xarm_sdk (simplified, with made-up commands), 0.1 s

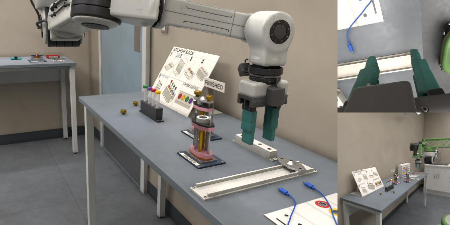R 667 -499 1022, 0 0 -100, -100 -8 0, 48. Base. Camera 188 -1089 1277, 39 88 -27, 92 -40 3
arm.set_servo_cartesian([666.6, -498.8, 1022.2, -179.9, 0.1, -85.7])
arm.set_gripper_position(437)
base.move(0.0, 0.0, 0.0)

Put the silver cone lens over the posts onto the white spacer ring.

arm.set_servo_cartesian([671.8, -495.9, 1019.9, -179.9, 0.1, -85.7])
base.move(0.0, -0.3, 0.0)
